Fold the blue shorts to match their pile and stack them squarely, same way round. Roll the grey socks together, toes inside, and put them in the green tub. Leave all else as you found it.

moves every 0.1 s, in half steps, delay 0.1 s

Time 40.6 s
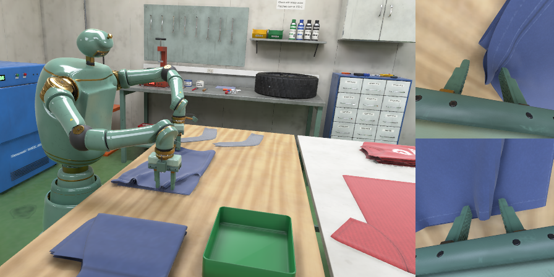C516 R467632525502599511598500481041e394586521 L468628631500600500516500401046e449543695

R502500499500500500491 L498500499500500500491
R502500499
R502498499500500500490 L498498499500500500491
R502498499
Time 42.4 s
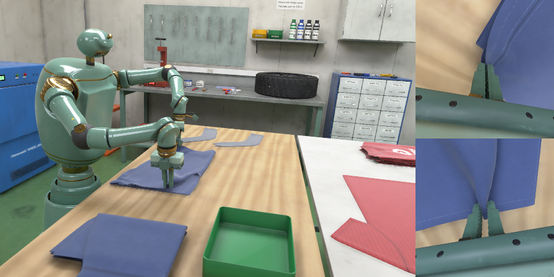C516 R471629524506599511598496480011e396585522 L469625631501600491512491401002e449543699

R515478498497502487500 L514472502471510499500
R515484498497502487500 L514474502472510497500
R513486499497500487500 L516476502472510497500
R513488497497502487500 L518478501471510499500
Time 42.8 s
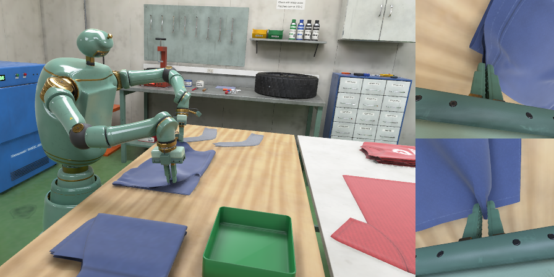C516 R474625523515598509597487480011e395585521 L472620632501596471504471404002e448546712

R513488497499502487500 L518480501471510500500
R513490499499502489500 L520482501473510501500
R513492499497502489500 L520482501473510501500
R513492497497500487500 L522482502471510500500
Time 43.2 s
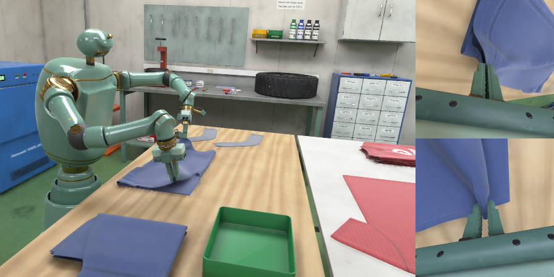C516 R477623523523597508595479479011e393586520 L476616632498589454498454411002e446552721

R511492497497500487500 L525484500470510502500
R511494499497502489500 L525486500473510501500
R510496501499502489500 L524488502477508502500
R506498500498500491500 L518492503481506501500
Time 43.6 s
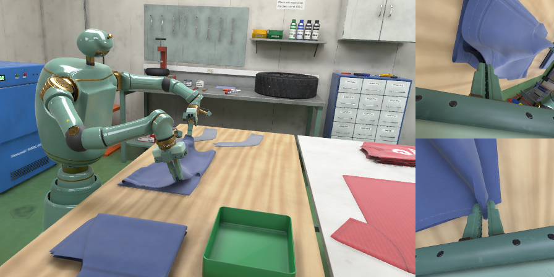C516 R480621523533594505593469478011e392587519 L482612632492575435492434425002e444561726

R504498499 L510494501487504501500
R502498501499500498500 L504496499
L500498500498500499500
hold
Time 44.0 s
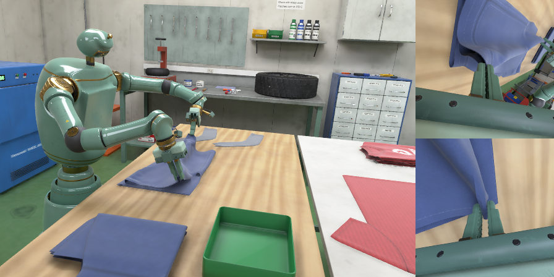C516 R481621523536593504591466478011e391588519 L485611632490570429490429431002e443565726

hold
hold
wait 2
R498502499501500498500 L496506501500502500500e501496498
R501508498 L494516500
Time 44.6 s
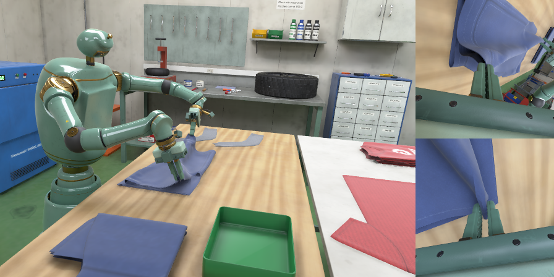C516 R481621523536593504591466478011e391588519 L485612632490570429490428431002e443565727

R501514498499502496500 L491522502500502500500
R501516498498502493500 L489528503500504500500
R499516498498500493500 L488530505
R499516498500500494500 L489530503500504500500
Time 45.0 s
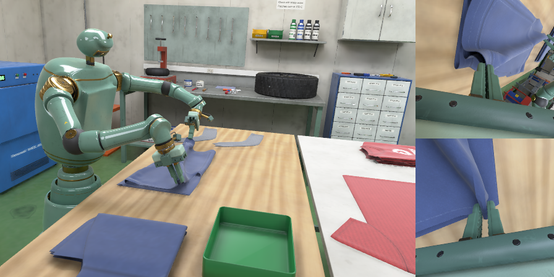C516 R481625522539592503590462478011e389590519 L483617632488570429489428431002e443567727

R501516498500502494500 L489530503
R501516498500502494500 L489530503500502500500
R501514498498500493500 L491524504500502500500
R499510498499500496516 L493518502501502498516
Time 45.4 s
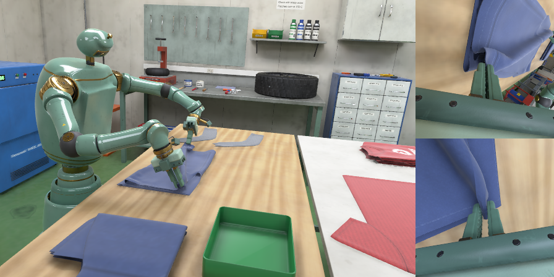C516 R481628522544590503588458477011e386592519 L480624633487570429488428431002e442570727

R502504499 L496510501
R506498500500500500519 L498502501500502500521
R508494500
R507496498 L498498501500500500503
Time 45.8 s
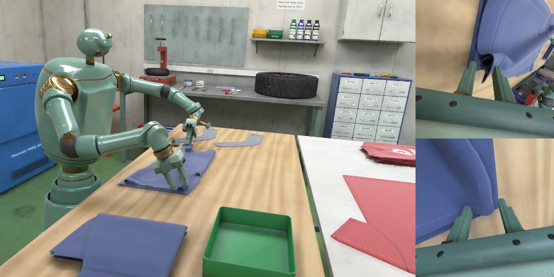C516 R482629521545589502587457478045e386593519 L480626634486570430486428432028e442572727

R503492497 L500490508502500499500
R497486497501500502500 L503478519506500500508
R491476495500500506500 L506464533511498499500
R487470494500498508504 L506454541516500496503
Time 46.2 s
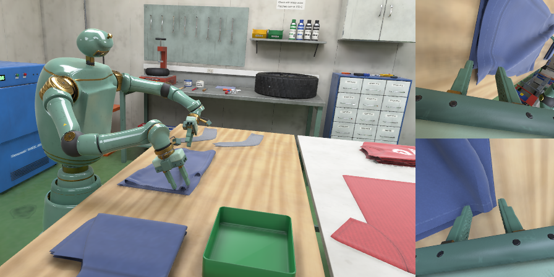C516 R483627521543590503588458477045e388592519 L480623636486572432486431429039e442570728

R485466494502498509500 L506452531516510494500
R483464493502500509500 L506456518516520494503
R485464496502500509500 L506460510516524494500
R484462498503498511503 L506462508517526492500e514460471
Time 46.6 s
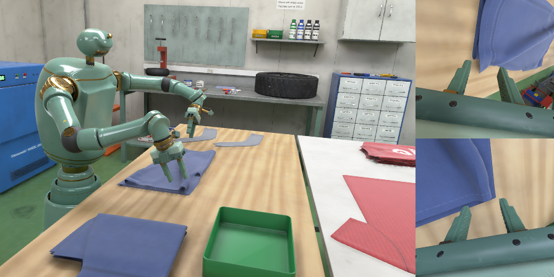C516 R480620519537593503591464478049e389588518 L482613642484580442476440423045e442562729

R484462500503498513500 L506462508517526492500
R483462502503498513500 L508464508517526492505
R483462502503498513500 L508468508517526492500
R482462499503498513500 L509470506515526492500
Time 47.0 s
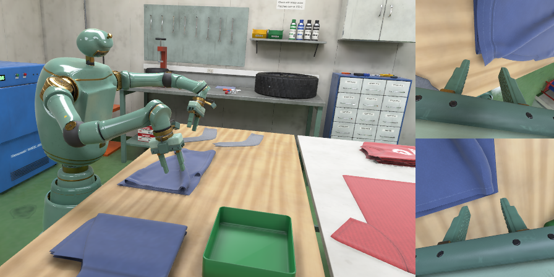C516 R477613519530595506594472479052e391582517 L484606644480587454460450423050e445554723

R481462501503498513500 L509474506515524492500
R483462502503500513503 L509478506517524492504
R483464502503500513500 L509482506517524492500
R483468502503498513500 L509488505514522493500
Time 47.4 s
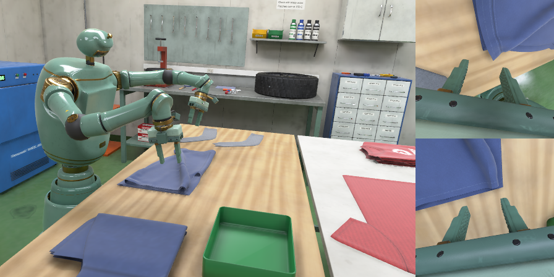C516 R473604519519598508596483479055e394576516 L486600646478593471441463428054e447549715

R487476501501498511500 L505494503510516494500
R491484502502500507500 L504496501505510495500
R496490501501500502500
hold
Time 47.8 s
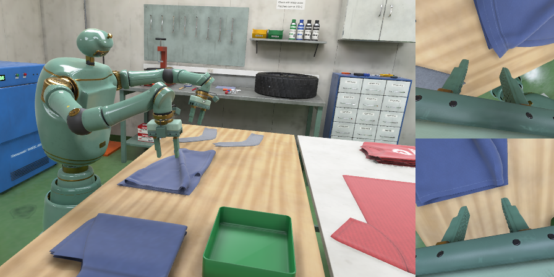C516 R470599520512599510597490480055e395571516 L487599646479595479432470433054e448547710

L498498499502500501500
hold
hold
R488506505 L493506496501506496500
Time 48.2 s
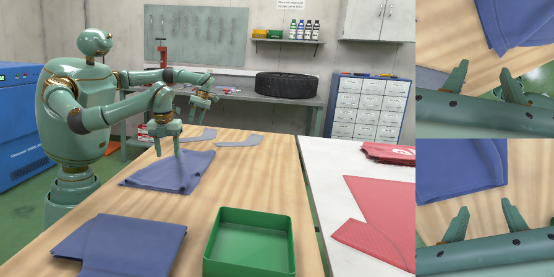C516 R470599519512599510597490480055e396570516 L487599646479596480432471433054e448546709

R475514510499500502497 L486514492502512494500
R460522512499500504500 L477524486504516493500
R450530516e461520477 L472532480505522489497
R445532518501500504500e456524478 L469534477506526487500
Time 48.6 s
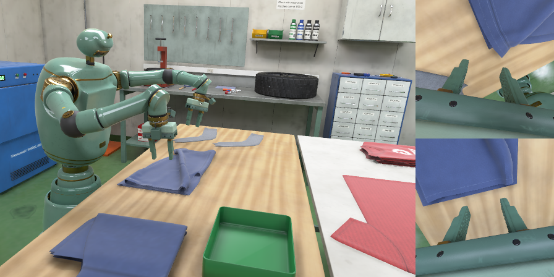C516 R464603522511599509598491480052e391572513 L484603644481597484424476439054e448548709

R441534519500500506497 L469536477506528487500
R441534519500498506500 L469536477505528489500
R441534519500498506500 L469536477507526489496
R442534522500500506500 L467534477507526488500
